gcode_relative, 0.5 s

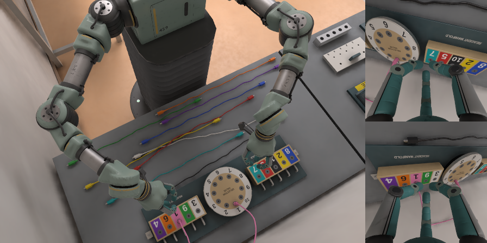R 653 -306 943, 39 36 -85, 34 80 49, 16, tips 0 -16 147, 13 8 147, -14 8 147. L 674 23 941, 35 -16 -92, -57 75 -35, 16, tips 0 16 147, 14 -8 147, -14 -8 147. Base. Camera 716 -299 1868, -30 17 -94, 48 88 0

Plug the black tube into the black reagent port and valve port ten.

T1 G91 G1 X-17.7 Y12.0 Z-4.3 A-11.2 B4.3 C15.2 S15.3
T2 G91 G1 X-30.5 Y59.1 Z-4.4 A13.7 B9.9 C-7.2 S15.4
